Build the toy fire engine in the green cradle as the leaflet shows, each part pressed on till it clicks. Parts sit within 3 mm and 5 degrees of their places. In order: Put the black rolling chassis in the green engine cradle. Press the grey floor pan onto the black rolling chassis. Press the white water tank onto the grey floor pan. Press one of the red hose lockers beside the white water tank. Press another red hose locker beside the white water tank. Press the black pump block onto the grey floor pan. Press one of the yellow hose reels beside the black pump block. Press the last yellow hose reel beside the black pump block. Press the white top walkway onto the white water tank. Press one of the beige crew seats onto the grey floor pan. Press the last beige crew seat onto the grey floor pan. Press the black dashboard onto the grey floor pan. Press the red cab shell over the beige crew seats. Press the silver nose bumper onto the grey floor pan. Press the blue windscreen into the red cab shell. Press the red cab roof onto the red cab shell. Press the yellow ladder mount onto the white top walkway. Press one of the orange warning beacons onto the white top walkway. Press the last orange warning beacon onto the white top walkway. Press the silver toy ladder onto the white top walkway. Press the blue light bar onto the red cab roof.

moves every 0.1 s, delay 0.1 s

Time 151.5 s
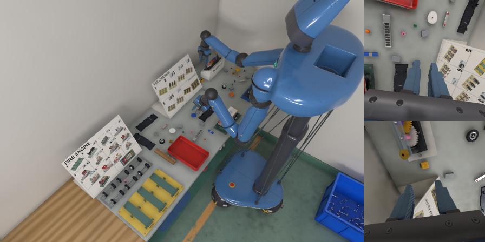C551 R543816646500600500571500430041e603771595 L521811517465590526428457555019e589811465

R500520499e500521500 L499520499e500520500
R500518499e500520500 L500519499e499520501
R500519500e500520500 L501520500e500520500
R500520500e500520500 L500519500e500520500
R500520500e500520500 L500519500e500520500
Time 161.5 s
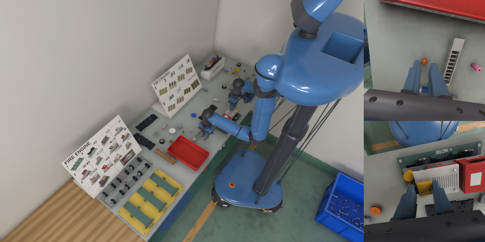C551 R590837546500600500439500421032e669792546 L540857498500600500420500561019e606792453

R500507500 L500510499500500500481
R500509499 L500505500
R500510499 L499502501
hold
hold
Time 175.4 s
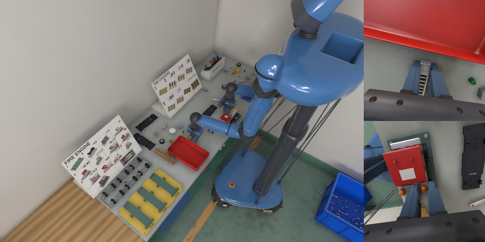C551 R578838537500600500421500562018e656793546 L521862496500600500417500556019e593793462

R503476506500500500540 L500470500
R509481521500500500540 L501458501
R515492536500500500540 L503454502500499500500
R519500544500500500540 L508460505500493500500
R520505546501500500540 L514471509500485500500
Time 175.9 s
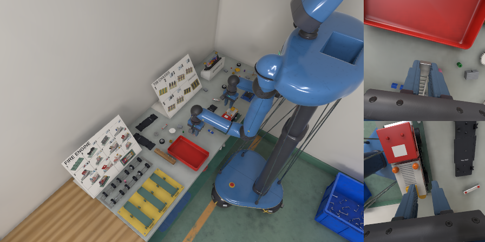C551 R582831549500600499421500562036e659793546 L522843497499600500416499554019e594793461

R520506546501500500540 L517482512499478499500
R520506546501500500537 L519491513500474499500
R519506546 L520496514500472500500
R519506545 L521498515500471500500
R519506543 L522499516501471499500
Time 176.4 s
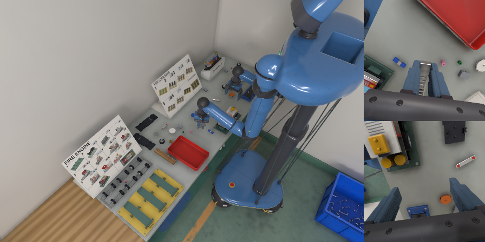C551 R593834574499600500421500562094e665793544 L532836504499600499401499511019e597793459

R517506540 L522499516501472500500
R514505533 L522498516500472500500
R510503524 L522498515500471500500
R505502512 L522499515501471499500
L522499515501471499500
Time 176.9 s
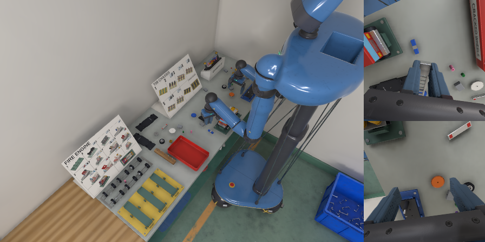C551 R601837592500600500421500562094e664793544 L545835513499600499409499458019e599793457

R500500500 L522498515500471500500
L522498515500472500500
L522499516501472500500
L522499516501471499500
L522498516500471499500
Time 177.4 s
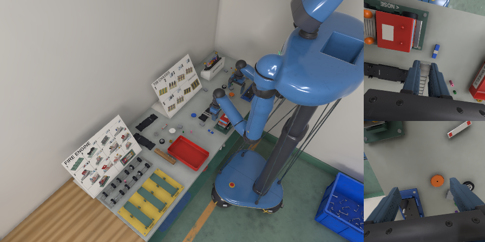C551 R601837592500600500421500562094e663793544 L557835521499600500445499417019e599793455

L522498516500471500500
L522498515500471500500
L522499515501471499500
L522499516501471499500
L522498516500472500500
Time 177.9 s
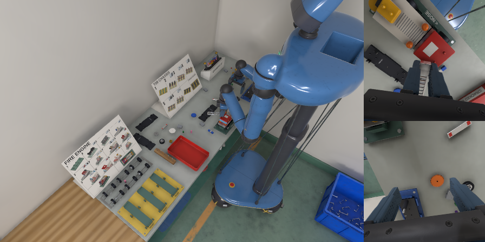C551 R601837592500600500421500562094e663793544 L569834530500600500497500400019e596793457

L522498516500472500500
L522498515501471500500
L522499515501471500500
L521498516500472499500
L520498515500473499500
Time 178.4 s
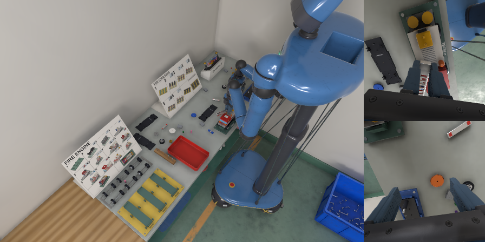C551 R601837592500600500421500562094e663793544 L582833539499600500550500413019e595793461

L519499514500474500500
L516499511500479500500
L512499507500485500500
L506499504500492500500
hold
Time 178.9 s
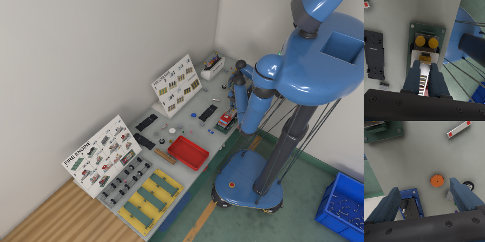C551 R601837592500600500421500562094e663793544 L590832545500600499579500438019e595793467

hold
hold
L500502500
L500505500
L500506500
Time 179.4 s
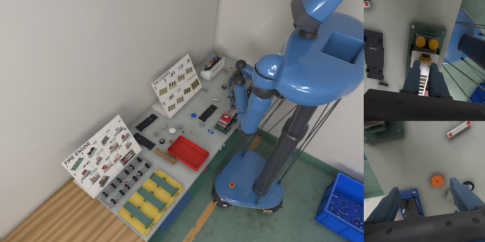C551 R601837592500600500421500562094e663793544 L590833545500600499579500439019e595793468

L499507500
L499507500501500500500
L500507499
L500508499
L500510500
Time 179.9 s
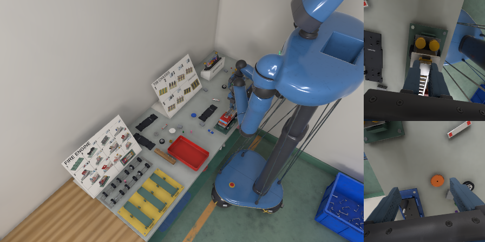C551 R601837592500600500421500562094e663793544 L590836545500600501579501439019e595793467

R500500501
hold
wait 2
L499504499
L499500499499500500510
L500499500499500500506
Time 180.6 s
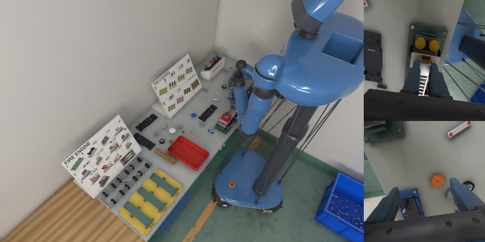C551 R601837592500600500421500562094e663793544 L590836545500600501579501439019e595793467

L500499500
hold
hold
hold
hold
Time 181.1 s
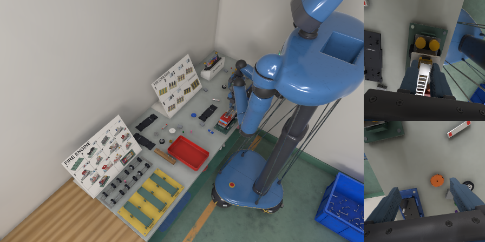C551 R601837592500600500421500562094e663793544 L590836545500600500579500439025e595793467

hold
L499485500
L496473497500500500525
L483480486
L469493474500501500500
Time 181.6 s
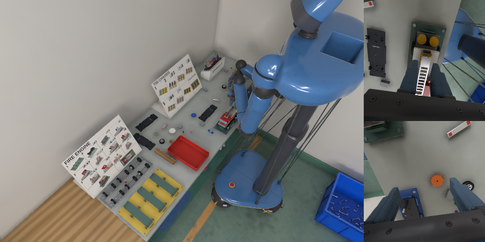C551 R601837592500600500421500562094e663793544 L588828544500600500579500439025e594793468

L462503468500502500500
L461509466500502500500
L460512466
L460513467500502500500
L461513468
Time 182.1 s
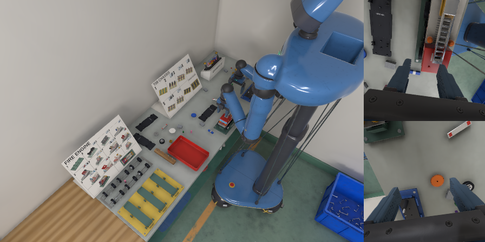C551 R601837592500600500421500562094e663793544 L567832526501600500578500437050e597793456

L463515469499502501500
L469524474
L478532482
L489532491
L497526497
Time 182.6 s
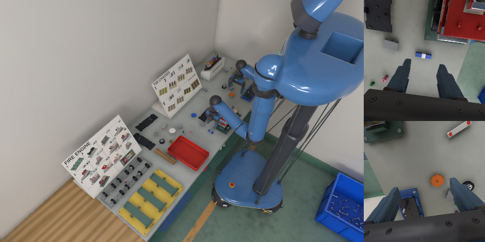C551 R601837592500600500421500562094e663793544 L551844513501600500576499435050e602792452

L500515499
hold
hold
hold
L500514501
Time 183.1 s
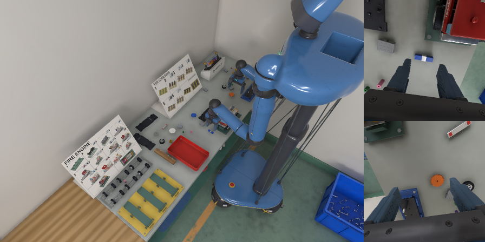C551 R601837592500600500421500562094e663793544 L551850513500600500576500435050e602792452

L499527501500501500500
L499527500
L500521500500500500460
L501513500501500500460
L500505500501500500460
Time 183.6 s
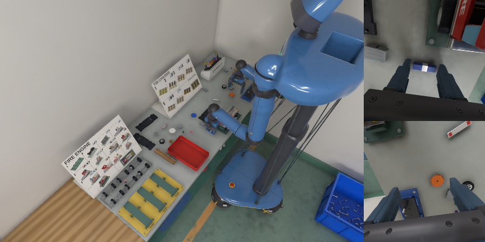C551 R601837592500600500421500562094e663793544 L551861513500600500575499434050e602792453

hold
L500500500500500500460
L501500500500500500490
L500500500500500500490
L500500500500500500490
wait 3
L500486500
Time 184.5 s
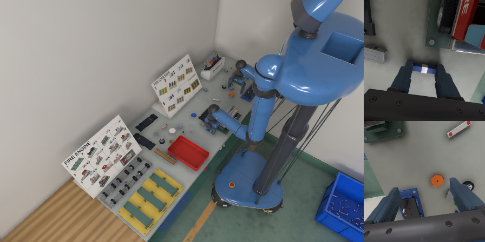C551 R601837592500600500421500562094e663793544 L551862513500600500575500434043e602792452

L500471500
L502459500
L505454502
L516458507499499500500
L529466513499497500500
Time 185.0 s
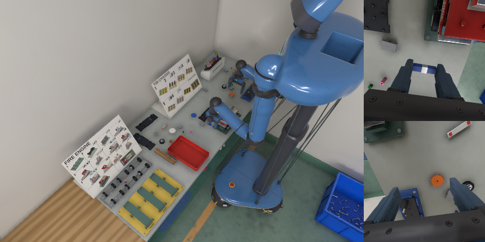C551 R601837592500600500421500562094e663793544 L553843514500600501576500435043e603792451

L537476517500497500500
L539485517500497499500
L533491514500497499500
L524494510
L513497506
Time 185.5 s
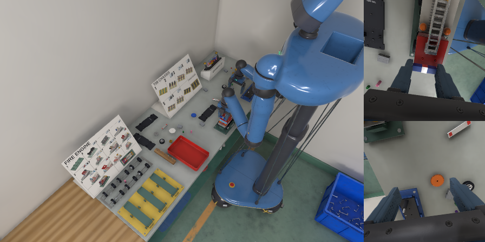C551 R601837592500600500421500562094e663793544 L571833522499600500579500439043e600792449

hold
hold
hold
L500502500500499500500
L500505500
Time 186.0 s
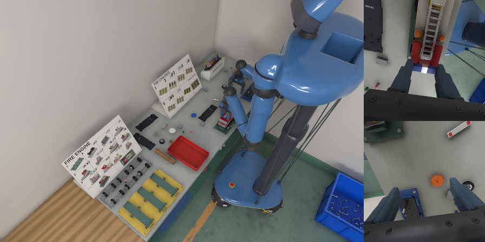C551 R601837592500600500421500562094e663793544 L573833523500600500579500439043e599792449

L500506500
L500507500
L500507500
L500507500
L500507500
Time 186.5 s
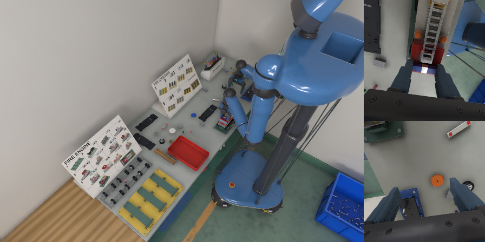C551 R601837592500600500421500562094e663793544 L573836523500600500580500440043e599792449

L500509500
hold
L500509500
hold
hold
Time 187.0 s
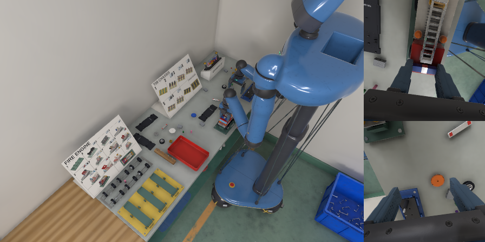C551 R601837592500600500421500562094e663793544 L573836523500600500580500440044e599792449

L500504500
L500500500500500500510
L500499500500500500506
L500498500
hold
hold
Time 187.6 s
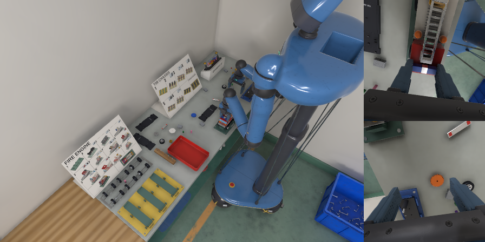C551 R601837592500600500421500562094e663793544 L573836523500600500580500440043e599792448

hold
L500500500
hold
hold
L500488500
